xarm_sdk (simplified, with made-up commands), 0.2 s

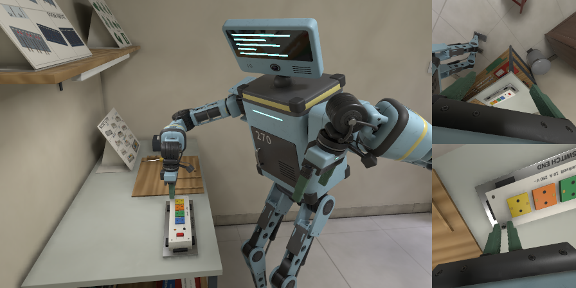R 455 -215 64, 0 0 -100, 50 87 0, 14. L 341 401 363, 5 -25 -97, 98 18 0, 110. Base. Camera 881 819 715, -49 -79 -35, -85 52 2
right.set_servo_cartesian([455.3, -215.4, 63.9, 180.0, 0.2, 149.9])
right.set_gripper_position(107)
left.set_servo_cartesian([340.6, 401.2, 362.5, -179.9, 14.5, 100.7])
left.set_gripper_position(850)
base.move(0.0, 0.0, 0.0)

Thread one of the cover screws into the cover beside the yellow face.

right.set_servo_cartesian([454.7, -215.5, 63.3, 180.0, 0.1, 175.2])
left.set_servo_cartesian([340.8, 401.1, 362.6, -179.9, 14.5, 100.7])
base.move(0.0, 0.1, 0.0)
